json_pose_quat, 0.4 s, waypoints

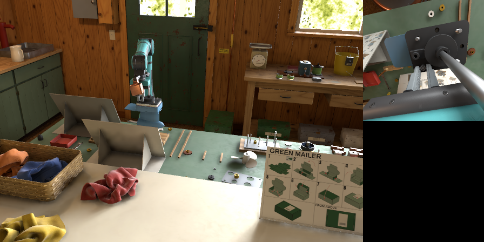R 607 147 283, 0 0 -100, -5 100 0, 17. Base. Camera 2323 780 967, -89 -20 -41, -22 97 2
{"arm": {"position": [0.607, 0.147, 0.283], "rotation": [0.000, 0.026, -1.000, 0.000], "gripper": 0.017}, "base": [0.000, 0.000, 0.000]}

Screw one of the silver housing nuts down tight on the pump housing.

{"arm": {"position": [0.607, 0.144, 0.282], "rotation": [-0.002, -0.217, -0.976, -0.001], "gripper": 0.007}}
